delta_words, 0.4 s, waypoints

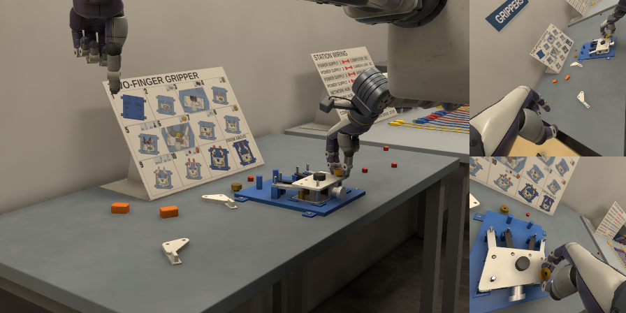R 235 369 1362, 0 100 0, -35 0 94, 18, tips 11 29 124, 24 63 125, 6 61 125, -10 43 56, -22 41 51. L -175 104 888, 0 100 0, 20 0 -98, 17, tips 15 -25 124, 15 -70 126, 7 -44 74, -10 -40 66, -22 -39 59. Base. Camera 1233, 0 24 97, 100 2 0

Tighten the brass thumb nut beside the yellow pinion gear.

R left 2 near 1 cw 18 close 14t509511498i499495499m500496498r500500500l500500500 L right 0 open 1t500500500i500500500m500500500r500500500l501500499 B500500500
